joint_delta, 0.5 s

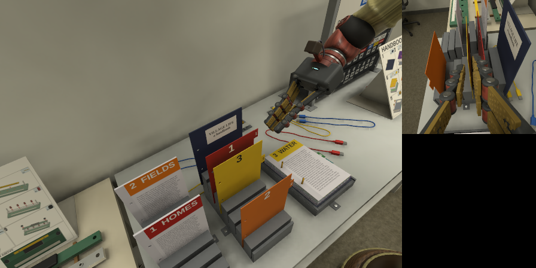R joints -12 3 47 90 78 56 51, 548 341 288, 6 84 -53, 99 -10 -4, 12. Torso joints 262. Base. Camera 304 688 630, 67 -36 -65, -58 -80 -15

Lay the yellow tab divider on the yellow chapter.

R436537521462576462449500 B500500500
